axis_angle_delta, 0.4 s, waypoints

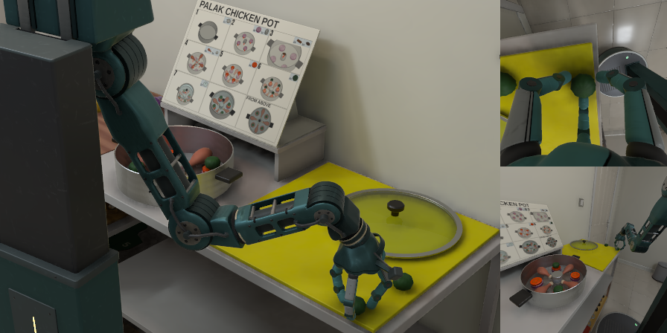R 239 -444 30, 0 0 -100, -65 76 0, 45, tips 0 -31 153, 27 16 153, -26 15 153. Base. Camera -947 -932 978, 76 47 -46, 53 -85 1

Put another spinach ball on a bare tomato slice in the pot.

position: 0.0 0.0 0.0; gripper: 2.1; thumb: 0.0 1.1 -0.3; index: -1.3 -0.7 -0.4; middle: 1.3 -0.7 -0.4
